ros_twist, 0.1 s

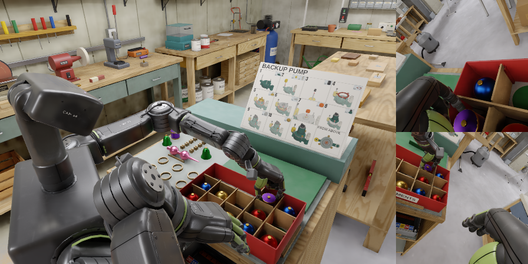R 218 -260 1124, 0 0 -100, 100 0 0, 96, tips 15 -12 123, 21 106 124, 4 106 125, -13 107 122, -28 104 102. L 567 -69 933, 3 -1 -100, -92 40 -4, 25, tips 15 -19 125, 15 -74 126, 7 -44 64, -10 -41 58, -22 -41 52. Base. Camera 72 -526 1531, 41 77 -48, 87 -49 -3

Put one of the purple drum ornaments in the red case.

right_twist: {linear: {x: 0.000, y: 0.000, z: 0.000}, angular: {x: 0.00, y: 0.00, z: 0.00}}
right_gripper: {position: 0.096}
right_thumb: {thumb_x: 0.000, thumb_y: 0.000, thumb_z: 0.000}
right_index: {index_x: 0.000, index_y: 0.000, index_z: 0.000}
right_middle: {middle_x: 0.000, middle_y: 0.000, middle_z: 0.000}
right_ring: {ring_x: 0.000, ring_y: 0.000, ring_z: 0.000}
right_little: {little_x: 0.000, little_y: 0.000, little_z: 0.000}
left_twist: {linear: {x: 0.002, y: -0.007, z: 0.000}, angular: {x: 0.00, y: 0.00, z: -0.04}}
left_gripper: {position: 0.009}
left_thumb: {thumb_x: 0.000, thumb_y: 0.000, thumb_z: 0.000}
left_index: {index_x: 0.000, index_y: 0.000, index_z: 0.000}
left_middle: {middle_x: 0.000, middle_y: 0.000, middle_z: 0.000}
left_ring: {ring_x: 0.000, ring_y: 0.000, ring_z: 0.000}
left_little: {little_x: 0.000, little_y: 0.000, little_z: 0.000}
cmd_vel: {linear: {x: 0.000, y: 0.000}, angular: {z: 0.00}}
